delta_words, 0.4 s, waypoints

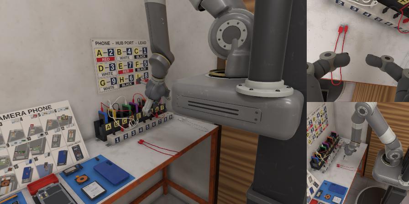R -19 292 892, -18 89 42, 50 -28 82, 27, tips 0 -26 158, 30 124 157, 0 24 160, -30 124 158. Base. Camera 1267, -1 27 96, 100 4 0

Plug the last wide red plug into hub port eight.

R right 12 down 3 near 5 tipnear 2 cw 16 tipleft 4 close 1t500500500i500500500m500500500r500501499 B500500500
